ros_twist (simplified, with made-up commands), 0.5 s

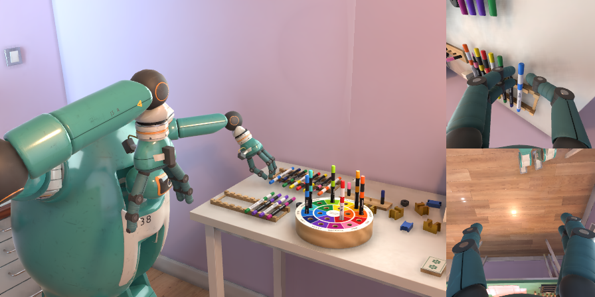R 303 -189 334, 0 0 -100, 18 98 -1, 126, tips 0 -75 146, 12 74 147, -12 74 147. L 166 695 46, 54 7 -84, -84 16 -52, 16, tips 0 17 145, 12 -17 147, -12 -16 146. Base. Camera 829 -924 764, -44 84 -33, 89 45 -5

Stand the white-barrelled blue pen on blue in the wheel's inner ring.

right_twist: {linear: {x: 0.000, y: 0.000, z: 0.000}, angular: {x: 0.00, y: 0.00, z: 0.00}}
right_gripper: {position: 0.126}
right_thumb: {thumb_x: 0.000, thumb_y: 0.000, thumb_z: 0.000}
right_index: {index_x: 0.000, index_y: 0.000, index_z: 0.000}
right_middle: {middle_x: 0.000, middle_y: 0.000, middle_z: 0.000}
left_twist: {linear: {x: 0.008, y: 0.002, z: -0.014}, angular: {x: 0.02, y: 0.00, z: 0.00}}
left_gripper: {position: 0.017}
left_thumb: {thumb_x: 0.000, thumb_y: 0.000, thumb_z: 0.000}
left_index: {index_x: 0.000, index_y: 0.000, index_z: 0.000}
left_middle: {middle_x: 0.000, middle_y: 0.000, middle_z: 0.000}
cmd_vel: {linear: {x: 0.000, y: 0.000}, angular: {z: 0.000}}
